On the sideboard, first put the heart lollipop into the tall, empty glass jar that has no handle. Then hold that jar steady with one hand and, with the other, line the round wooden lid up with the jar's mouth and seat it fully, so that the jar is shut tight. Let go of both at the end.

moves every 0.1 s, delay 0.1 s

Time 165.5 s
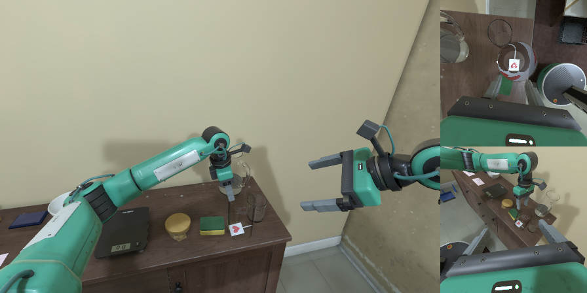C526 R549571351437555555548472583110e632593258 L506618397526596503509500400052e415590354

R485542522498517508500 L453517500500502495513
R485542522498517508500 L455521502500502495500
R485542522498517508500e473530510 L456524504500502495528
R486542522498517508500 L457527506500502495500
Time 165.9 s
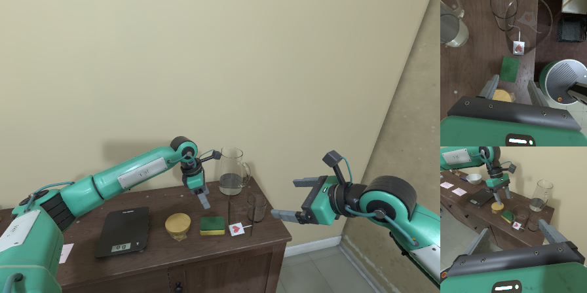C526 R541591362448550569573483566110e625605258 L484627398535594502506500400080e395587343

R486542521497517508500 L458530507500502495515
R486542521497517508500 L459531508500502495500
R486541521498517507500 L460530508501502495515
R487538519498516507500 L464527508501502496500
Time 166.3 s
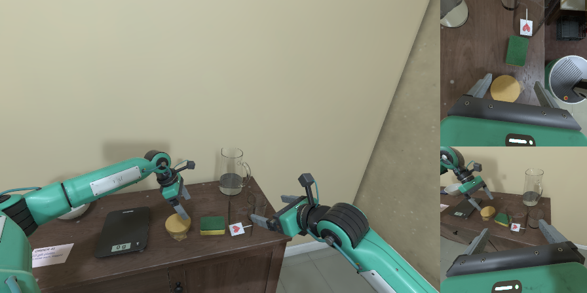C526 R534608371461547579588494547110e612619259 L466640401542591502503500400110e383582334

R490532516498513506500 L470522506500502496500
R494523512499509504500 L479517504500501497500
R497515508499506502500 L487511503
R499509503499504501500 L495506501500500500500
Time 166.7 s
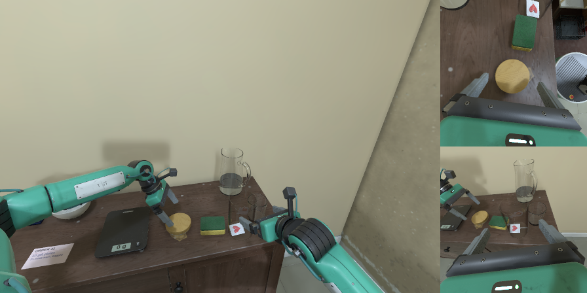C526 R531617375469547582593500536110e602627260 L457645403545589501502501400110e379580330

R501504501500501501500
hold
L502501501
hold
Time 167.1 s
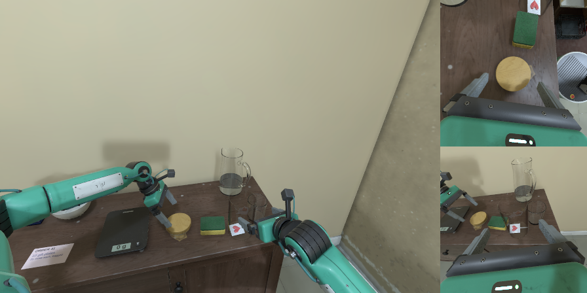C526 R531617375469547583594500535110e601628260 L457646403545589501502501400110e378579330

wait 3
R502502500
R503503501
hold
hold
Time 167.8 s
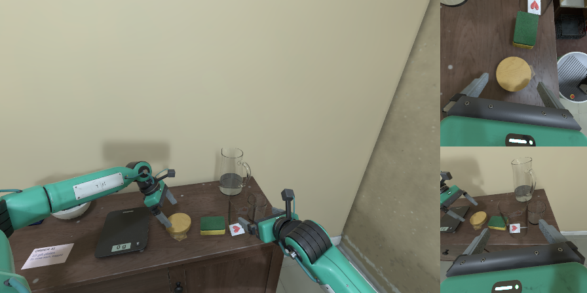C526 R532617375469547583594500535110e601628259 L457646403545589501502501400110e379580330

hold
R500507503500501500500 L503504500
R499514507 L506507500
R496524512500502500500 L509513500
R494532517500503500500 L511516501
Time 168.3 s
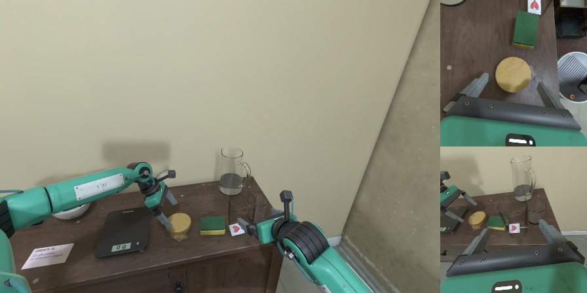C526 R531621377470547583594500534110e598629260 L458647403545589501502501400110e380581331

R491537523500503500500 L512519501499500499500
R490538528500503500500 L511519500
R490535532 L509517500
R490530532500501500500 L507513500
